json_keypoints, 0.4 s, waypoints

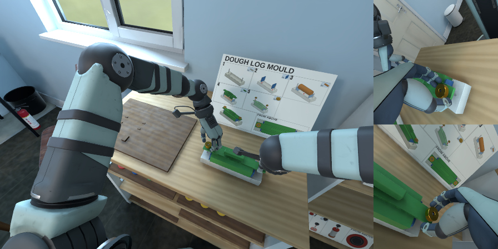R 483 -81 902, -1 0 -100, 96 -28 -1, 33, tips 12 16 104, 20 62 105, 5 62 105, -8 34 55. L 490 111 905, 0 0 -100, 47 88 0, 34, tips 13 -16 105, 19 -62 106, 5 -63 106, -8 -34 55. Base. Head 24 47. Camera 127 34 1401, 62 28 -73, 41 -91 0
{"right": {"points": [484.0, -80.9, 1021.5, 457.5, -73.4, 901.7, 508.6, -88.4, 901.3], "thumb": [12.2, 16.3, 104.4], "index": [19.7, 62.2, 105.2], "middle": [5.0, 62.2, 105.0], "ring": [-8.4, 33.9, 55.2]}, "left": {"points": [489.6, 110.9, 1025.3, 502.5, 134.8, 905.3, 477.2, 87.7, 905.2], "thumb": [13.0, -16.2, 104.8], "index": [19.4, -62.0, 105.7], "middle": [4.8, -62.7, 105.7], "ring": [-8.2, -33.9, 54.9]}, "base": [0.0, 0.0, 0.000], "head": [0.427, 0.819]}

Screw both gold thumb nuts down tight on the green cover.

{"right": {"points": [484.1, -80.8, 1023.4, 461.0, -95.3, 903.5, 506.7, -67.3, 903.2], "thumb": [12.4, 15.8, 104.3], "index": [19.7, 62.1, 105.2], "middle": [5.1, 62.0, 104.9], "ring": [-8.4, 33.9, 55.4]}, "left": {"points": [490.0, 111.8, 1025.8, 481.3, 137.0, 905.8, 499.8, 86.8, 905.9], "thumb": [12.9, -16.4, 104.8], "index": [19.4, -61.9, 105.7], "ring": [-8.2, -34.1, 54.7]}, "base": [-0.1, 0.2, 0.000]}
